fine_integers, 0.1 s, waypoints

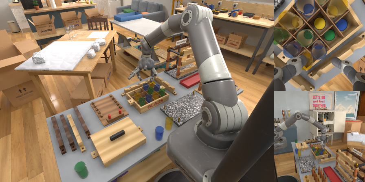R 682 -136 151, 2 1 -100, 72 69 2, 56, tips 0 -41 175, 30 123 159, 0 39 178, -30 121 160. Base. Camera -80 447 784, 66 -43 -62, -56 -82 -3
68227,-13609,15139,12266,28814,305,5631,0,-4072,17534,3034,12289,15868,0,3889,17794,-3034,12146,15998,0,0,0

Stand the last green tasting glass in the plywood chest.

68219,-13607,15102,12468,28701,390,5727,0,-4113,17539,3034,12529,15633,0,3912,17792,-3034,12488,15689,-118,-4,361
